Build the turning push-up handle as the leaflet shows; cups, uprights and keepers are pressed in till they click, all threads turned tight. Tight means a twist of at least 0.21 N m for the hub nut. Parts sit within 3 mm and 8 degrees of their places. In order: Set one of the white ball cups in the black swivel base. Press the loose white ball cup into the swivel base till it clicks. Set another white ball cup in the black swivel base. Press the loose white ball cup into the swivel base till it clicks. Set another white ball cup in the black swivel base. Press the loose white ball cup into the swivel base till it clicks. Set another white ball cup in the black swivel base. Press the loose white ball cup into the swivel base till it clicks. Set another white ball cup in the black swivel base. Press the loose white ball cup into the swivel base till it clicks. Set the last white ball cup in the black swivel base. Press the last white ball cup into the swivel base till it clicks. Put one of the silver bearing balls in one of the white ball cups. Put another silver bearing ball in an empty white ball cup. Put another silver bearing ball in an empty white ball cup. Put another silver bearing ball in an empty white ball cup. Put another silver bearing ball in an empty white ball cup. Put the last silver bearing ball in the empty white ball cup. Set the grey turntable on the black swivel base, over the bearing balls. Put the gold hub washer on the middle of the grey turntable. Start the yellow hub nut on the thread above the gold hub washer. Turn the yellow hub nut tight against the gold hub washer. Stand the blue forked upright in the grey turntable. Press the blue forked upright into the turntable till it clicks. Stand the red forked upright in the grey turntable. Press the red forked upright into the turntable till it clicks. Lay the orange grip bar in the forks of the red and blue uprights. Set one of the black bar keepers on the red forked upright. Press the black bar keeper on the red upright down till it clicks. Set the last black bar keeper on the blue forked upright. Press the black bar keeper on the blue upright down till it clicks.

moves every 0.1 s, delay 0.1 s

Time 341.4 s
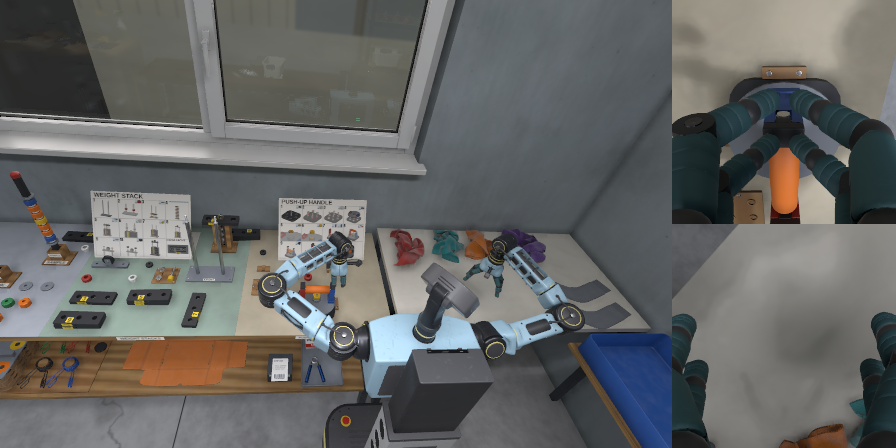C540 R675758489500600499420501559112t519434631i519566631m481566631r481434631e709725425 L528773492508600500504500400005t518511631i519489631m481488633r481513633e469728439

Lm500501499r500498499
Lr500497498
hold
Lm500501499
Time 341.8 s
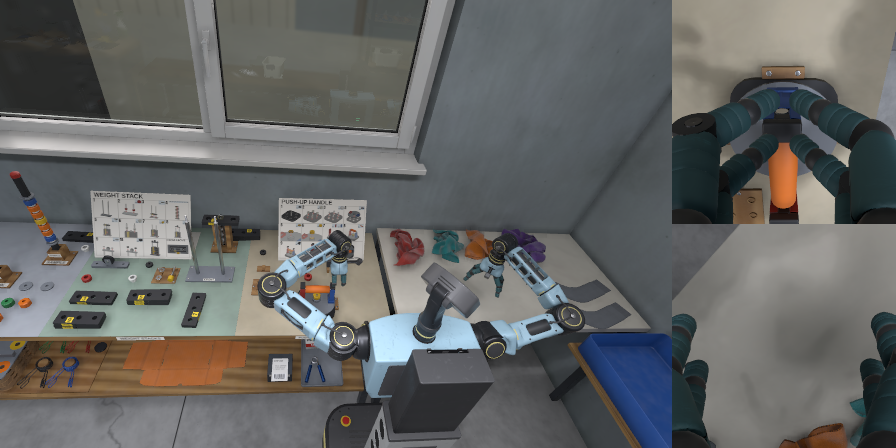C540 R675758489500600499420501559112t519434631i519566631m481566631r481434631e709725425 L528771492508600500504500400005t518511631i519489631m481489632r481511631e469728439

L500499499t500505500i500494500m500495499r500505500
L504493502t500517500i500482500m500483499r500517500
L509485506t500528500i500471500m500472500r500528500
L520478515t500525500i500474500m500473500r500526500e518485521
L531474523500500501500
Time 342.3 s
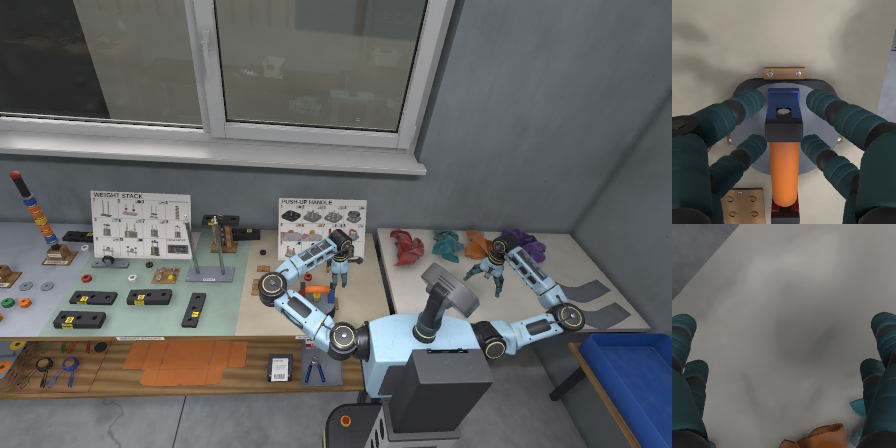C540 R675758489500600499420501559112t519434631i519566631m481566631r481434631e710725425 L529770492508600500504500400037t518527632i519474631m481475631r481525632e470727440

L542472532r500509499
L550471537
L555470541501500501500i500498500m500499500
L557469543501500502500
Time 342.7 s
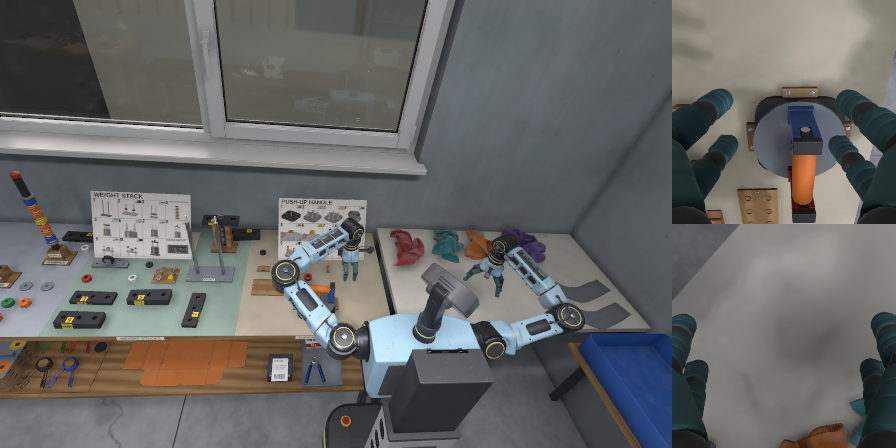C540 R675758489500600499420501559112t519434631i519566631m481566631r481434631e709725425 L543760503507600499504499400068t518542631i519458631m481457631r481543631e485720455

L558469543
L557471542
L551474537501500501500
L543478531
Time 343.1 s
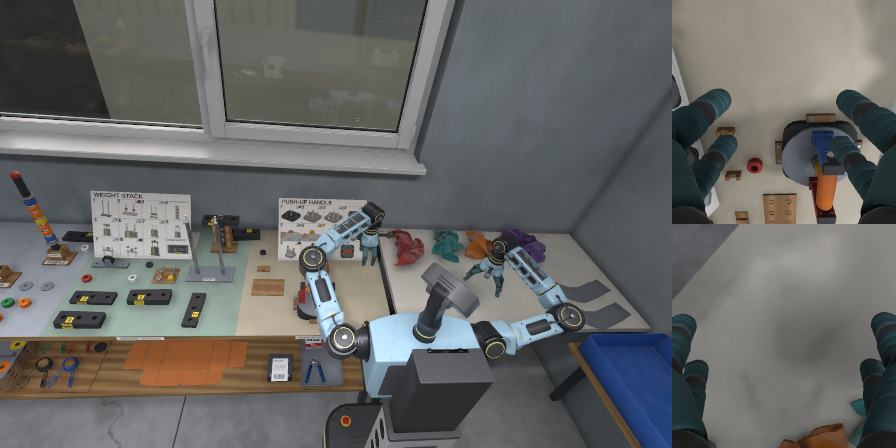C540 R675758489500600499420501559112t519434631i519566631m481566631r481434631e709725425 L561751516505600499504499400069t518542631i519457631m481457631r481543631e509714465

L532483523
L522488516
L512493509
L505496504
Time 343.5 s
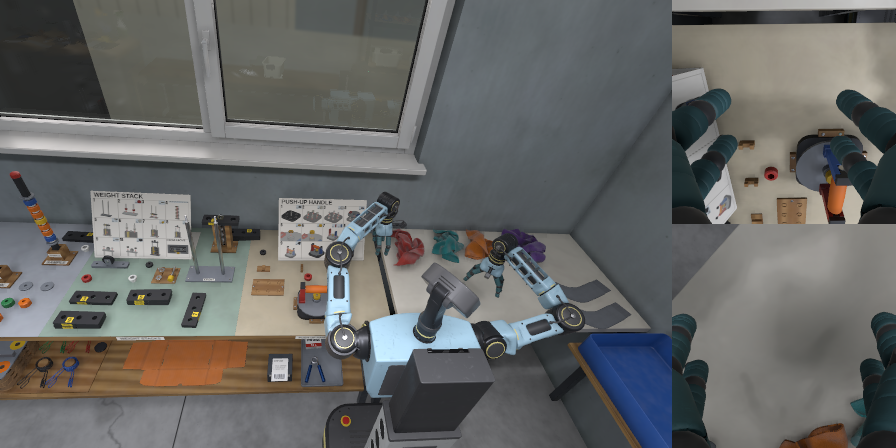C540 R675758489500600499420501559112t519434631i519566631m481566631r481434631e709725425 L571746523504600499504499400069t518542631i519457631m481457631r481543631e522713466

hold
L500499500
hold
hold
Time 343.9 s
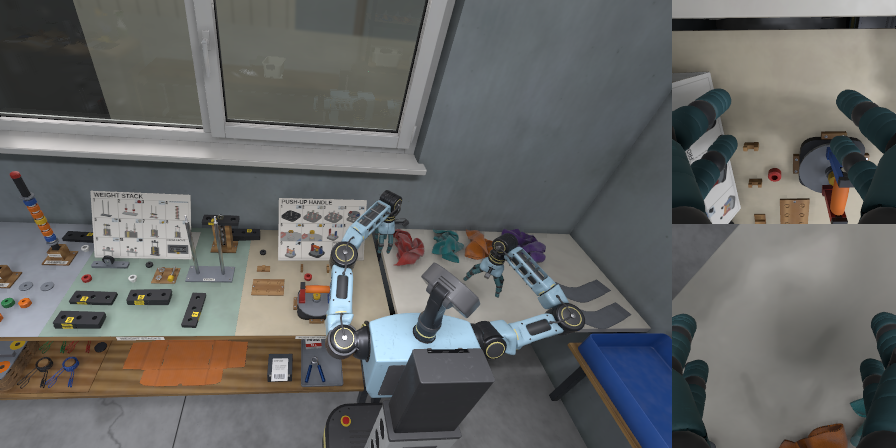C540 R675758489500600499420501559112t519434631i519566631m481566631r481434631e709725425 L572745525504600500504499400069t518542631i519457631m481457631r481543631e526712466

hold
hold
hold
hold
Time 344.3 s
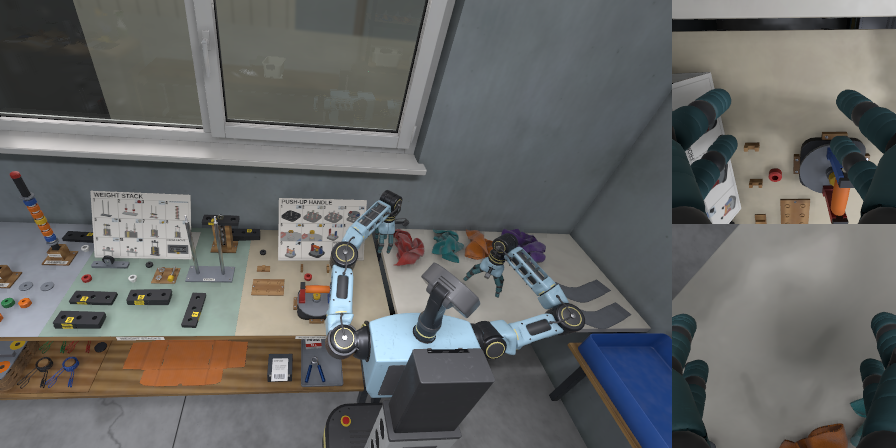C540 R675758489500600499420500559112t519434631i519566631m481566631r481434631e709725425 L573745525504600500504500400069t518542631i519457631m481457631r481543631e526712466

hold
hold
hold
hold
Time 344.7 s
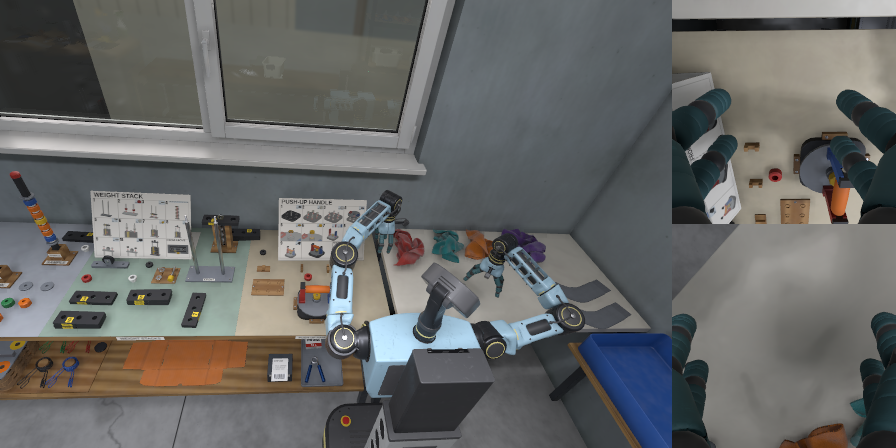C540 R675758489500600499420500559112t519434631i519566631m481566631r481434631e709725425 L573745525504600500504500400069t518542631i519457631m481457631r481543631e526712466

done
